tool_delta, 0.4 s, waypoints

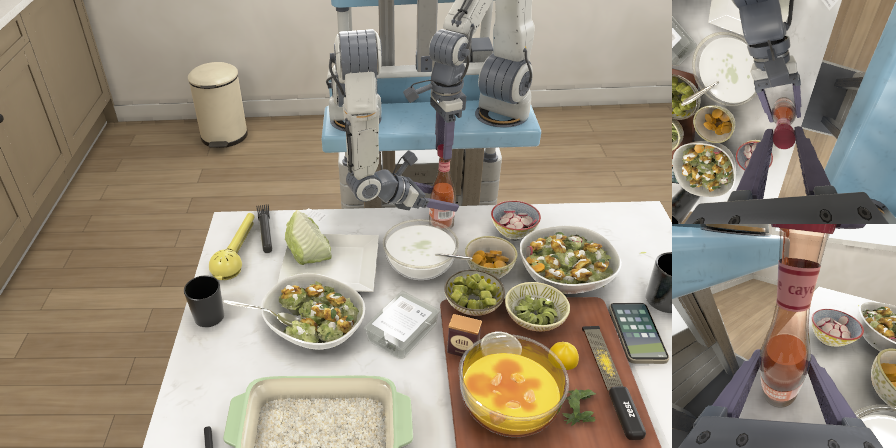R 207 960 1295, 81 48 34, 39 0 -92, 62. L 197 816 1292, 0 100 0, -31 0 95, 30. Camera 1035, -4 62 79, 100 6 0

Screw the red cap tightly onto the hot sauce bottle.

R500500499500500500490 L500500503500500500495
